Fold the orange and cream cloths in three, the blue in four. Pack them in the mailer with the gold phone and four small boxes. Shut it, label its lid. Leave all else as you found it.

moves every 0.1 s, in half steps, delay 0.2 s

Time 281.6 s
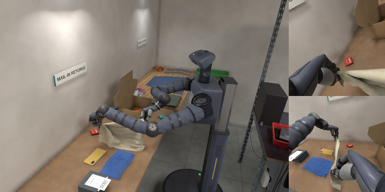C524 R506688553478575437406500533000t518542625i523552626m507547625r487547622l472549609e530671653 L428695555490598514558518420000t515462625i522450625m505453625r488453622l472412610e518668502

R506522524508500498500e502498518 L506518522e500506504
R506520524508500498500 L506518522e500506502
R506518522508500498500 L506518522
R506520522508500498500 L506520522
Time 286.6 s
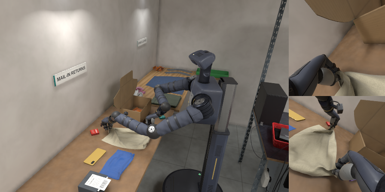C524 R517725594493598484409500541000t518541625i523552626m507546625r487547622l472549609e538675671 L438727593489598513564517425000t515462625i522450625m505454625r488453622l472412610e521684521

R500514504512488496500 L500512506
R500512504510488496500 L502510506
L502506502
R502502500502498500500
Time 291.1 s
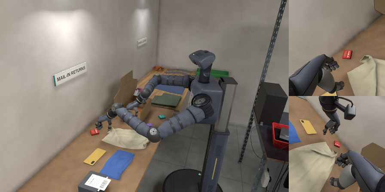C524 R480702595499600500400499493045t515517624i521577626m504577625r488578622l473579609e533652674 L437707562497600502593504464045t515483625i521423625m504423625r488423622l472420609e521676502

hold
L502498502500500500500
hold
R496500500t500501500i500499500r500498500l500498500 L500500498
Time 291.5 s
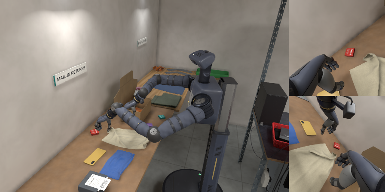C524 R477701595498600500400498491045t515517624i521577626m504577625r488578622l473579609e533652674 L437706559498600501594502467045t515483625i521423625m504423625r488423622l472420609e521675501

R478510498500502500500t501506500i500497500m500499500 L498500490
R458520495500504500500t500503500m500497500r500497500l500498500 L498500480t500499500i500501500l500501500
R448524493500506500500t500507499i500496499m500498500l500498500 L495500472
R446524493500508500500t500501500i500497500m500497500r500497500l500498500e487506468 L495502472t500498500i499500500r500501500
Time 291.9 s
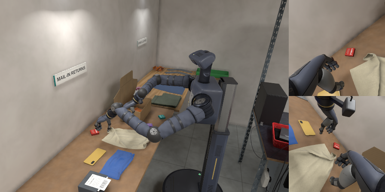C524 R473703595498600500400498492040t515521624i521575626m504576625r488576622l473577609e532653671 L436706557498600501594502467045t515483625i521423625m504423625r488423622l472421609e521675500

R446524495500508500500t500503500i500497500m500499500l500497500e487504466 L495500474t500499500i500501500m500501500
R446524495500506502500t501508499i500495500m500498500r500496500l500497500 L497500474t500499500i500500501m500501500l500501500
R448524495500506502500t500501500i500499500m500499500l500497500 L497500474i500501500
R446524495500506500500t500508498i500495499m500497499r500497500l500497500 L497500474t500499500r500501500
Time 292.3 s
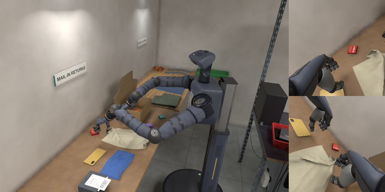C524 R462708594499600500400499497034t515523624i521572625m504574625r488573622l472575609e529654665 L435706552498600501594502467043t515482625i521424625m504424625r488424622l472421609e522675497

R446524495498506500500t499498501i500499500m500497500r500498500 L495500474m500501500
R448524495498506502500t500502500i500498500m500499500r500497500l500497500 L495500472m501500500l500501500
R448524495500508502500t501509498i500494499m500498500 L497500474m500501500
R446524495500508500500t500501500i500497500m500496500r500497500l500497500 L497500474r500501500
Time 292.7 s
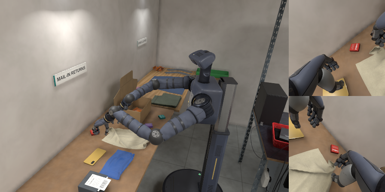C524 R449714593499600500400499502027t515527624i521568625m504571625r488569622l472571609e527658654 L434706546498600501594502467042t516481625i521425625m504425625r488424622l472422609e524675493

R446524493500506500500 L497500474i500501500
R450524495500506502500i500502501m500499501l500498500 L497500474
R468522497t500503500i500498500m500501500 L498500484
R488520500t500499500i501500500m500498500
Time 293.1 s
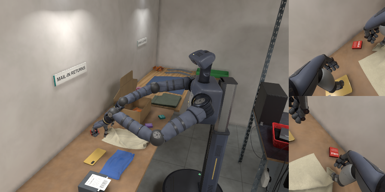C524 R437719591499600500400499507022t515529624i521565625m504567625r488566622l472569609e525661640 L434706540498600501594502467041t516481625i521426625m504425625r488425622l472423609e525674491

R496520502t500503499i500498499
R496520504t500497500i500501500
R496520502
R498518500t500498501
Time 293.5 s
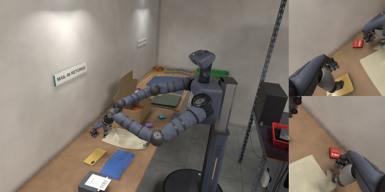C524 R435724592498600500400499507019t515531623i521564625m504566625r488566622l472568609e526663636 L434706539498600501594502467041t516481625i521426625m504425625r488425622l472423609e525674491

R500512500t500499501
hold
hold
R500498500
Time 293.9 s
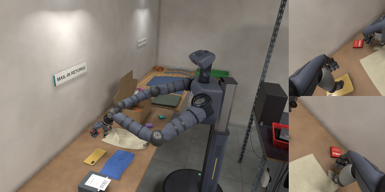C524 R435727592498600500400498507022t515528624i521565625m504565625r488566622l472568609e526664635 L434706539498600501594502467041t516481625i521426625m504425625r488425622l472423609e525674491

hold
R500506498
R500514498
R500518498
R498518500
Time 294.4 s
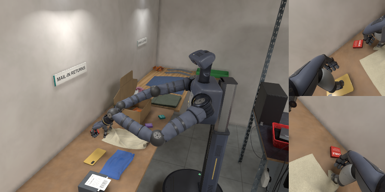C524 R435728592498600500400498507022t515528625i521565625m504565625r488566622l472568609e526665634 L434706539498600501594502467041t516481625i521426625m504425625r488425622l472423609e525674491

R498518500
R500516500
hold
R500502500
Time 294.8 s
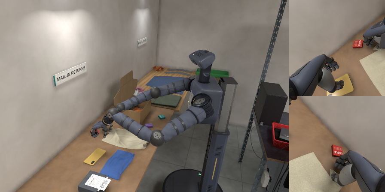C524 R435732592499600500400499507022t515528625i521565625m504565625r488566622l472568609e527667632 L434706539498600501594502467041t516481625i521426625m504425625r488425622l472423609e525674491

hold
hold
Rt500505500i500497500m500496500r500496500l500495500
Ri500496500m500495500r500495500
Rt500505500i500496500r500495500l500494500
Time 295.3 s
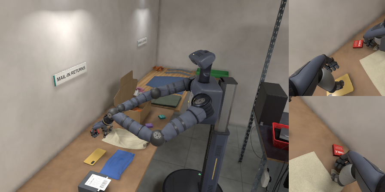C524 R435732591498600500400498507022t515528625i521565625m504565625r488566622l472568609e527667632 L434706539498600501594502467041t516481625i521426625m504425625r488425622l472423609e525674491

Rt500505500i500496500m500495500r500495500l500494500
Rt500505500i500496500m500495500r500495500l500494500
Rt500505500i500496500m500495500r500495500l500494500
Rt500505500i500495500m500495500r500495500l501494500
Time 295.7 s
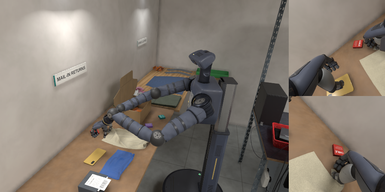C524 R435732591498600500400498507008t515535625i521559625m504558625r488559622l472559610e527667632 L434706539498600501594502467041t516481625i521426625m504425625r488425622l472423609e525674491

Rt500505500i500495500m500495500r500495500l501495500
Rt500505500i500495500m500495500r500495500l500494500
Rt500506500i500495500m500495500r500495500l500495500
Rt500507499i500494499m500494499r500495500
